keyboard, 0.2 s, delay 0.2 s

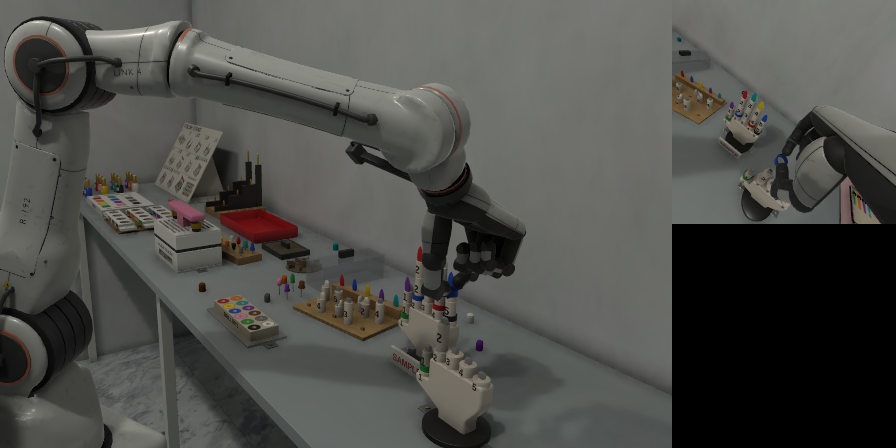R 172 308 774, -3 99 10, 73 -5 68, 6, tips 24 47 155, 25 85 156, 9 63 94, -14 59 84, -31 58 76. Base. Camera 508, 0 26 97, 100 -2 0

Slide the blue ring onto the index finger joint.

> d1 f7 s2 x3
